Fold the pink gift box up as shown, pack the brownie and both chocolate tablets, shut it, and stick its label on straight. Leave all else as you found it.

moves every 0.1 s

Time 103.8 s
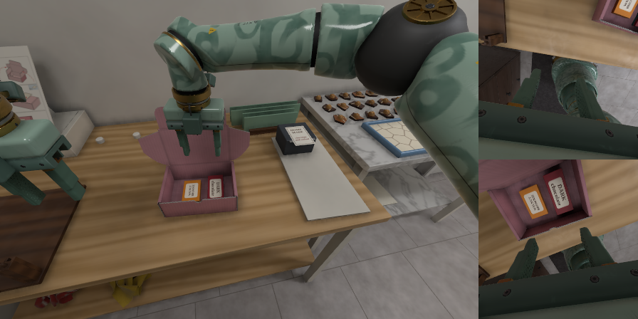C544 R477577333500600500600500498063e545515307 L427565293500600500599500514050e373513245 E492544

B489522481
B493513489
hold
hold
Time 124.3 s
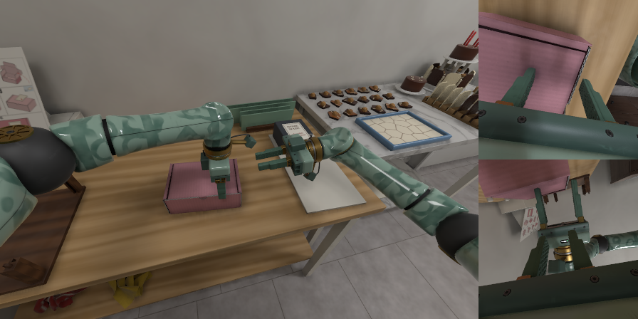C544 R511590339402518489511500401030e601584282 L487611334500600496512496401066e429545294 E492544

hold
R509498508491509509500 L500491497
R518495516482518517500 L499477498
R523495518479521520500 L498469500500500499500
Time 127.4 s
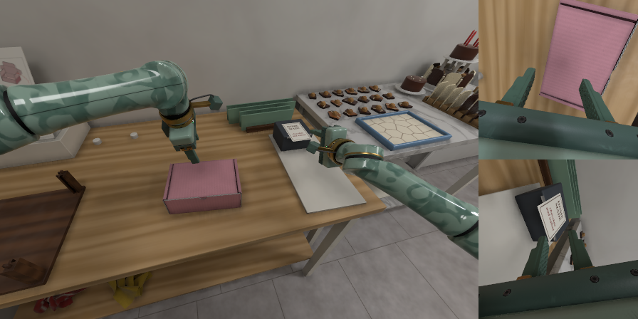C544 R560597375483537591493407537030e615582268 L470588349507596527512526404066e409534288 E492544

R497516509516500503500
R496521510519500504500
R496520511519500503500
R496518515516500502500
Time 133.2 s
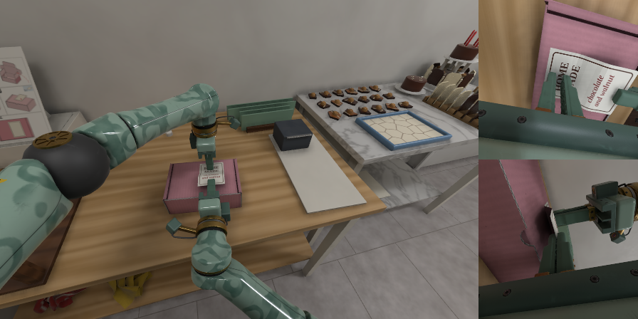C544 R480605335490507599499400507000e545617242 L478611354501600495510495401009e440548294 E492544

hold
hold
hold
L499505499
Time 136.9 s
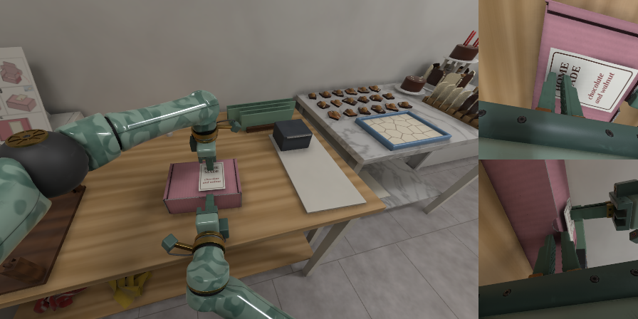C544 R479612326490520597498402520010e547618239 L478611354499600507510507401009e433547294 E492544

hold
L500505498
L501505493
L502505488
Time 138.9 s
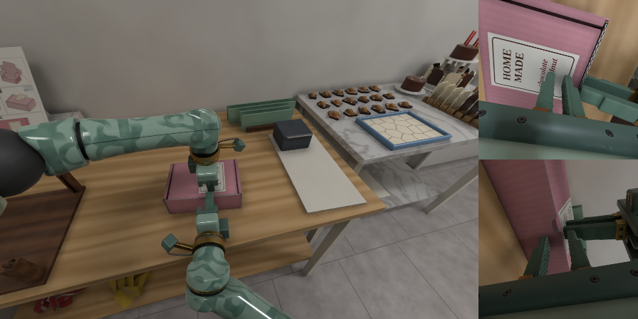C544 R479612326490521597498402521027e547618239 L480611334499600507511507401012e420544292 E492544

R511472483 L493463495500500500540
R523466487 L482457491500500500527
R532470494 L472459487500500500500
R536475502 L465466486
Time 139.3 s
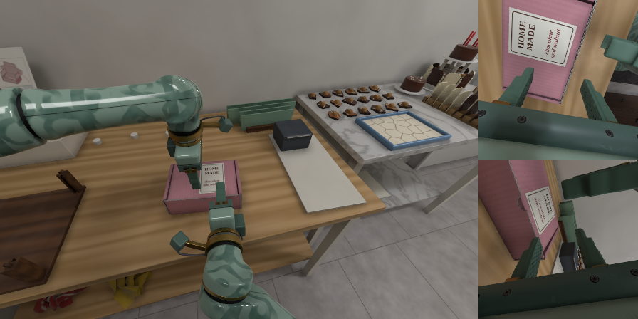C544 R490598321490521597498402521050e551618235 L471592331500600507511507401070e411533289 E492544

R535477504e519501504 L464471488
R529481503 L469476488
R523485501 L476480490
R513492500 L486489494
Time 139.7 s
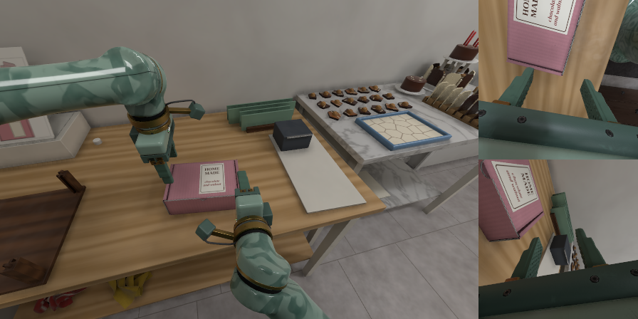C544 R501591322490521597498402521050e558619235 L459583327500600507510507401070e399527282 E492544

hold
hold
L500501499
hold
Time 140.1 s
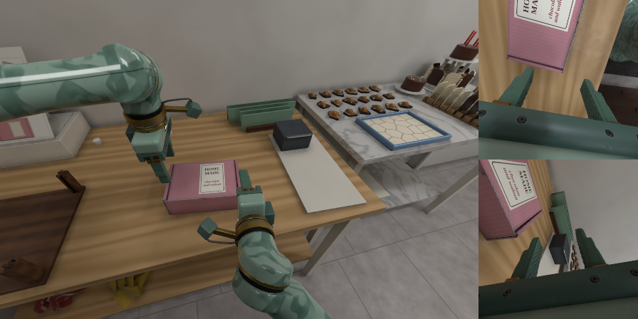C544 R502590322490521597498402521050e558619235 L458582327499600507511507401070e398526281 E492544

hold
hold
L501501499
hold
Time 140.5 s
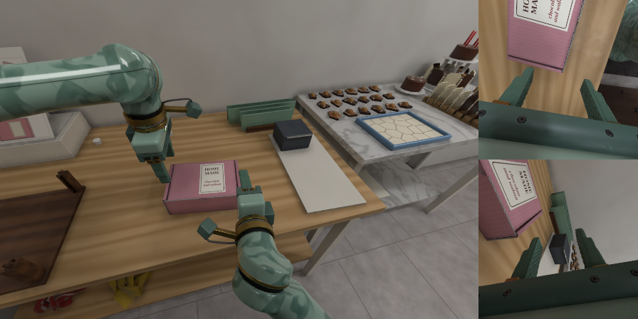C544 R502590323490521597498402521050e558619235 L458582326499600507511507401070e398526281 E492544

R500501499
hold
hold
hold
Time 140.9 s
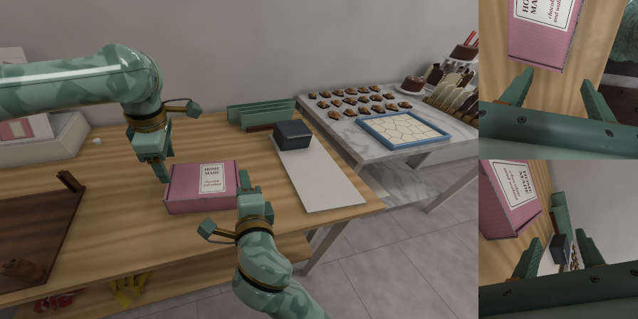C544 R502590323490521597498402521050e558619235 L458582326499600507511507401070e398526282 E492544

hold
hold
hold
hold
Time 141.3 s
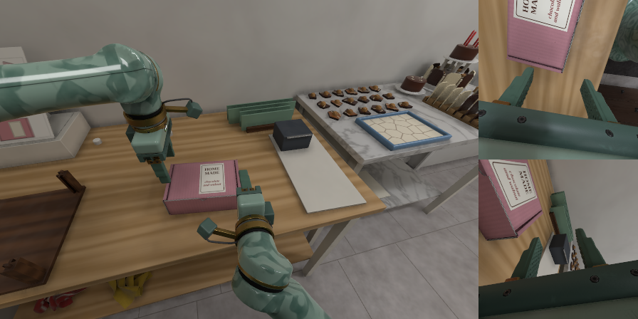C544 R502590323490521597498402521050e558619235 L458582326499600507511507401070e398526282 E492544

done
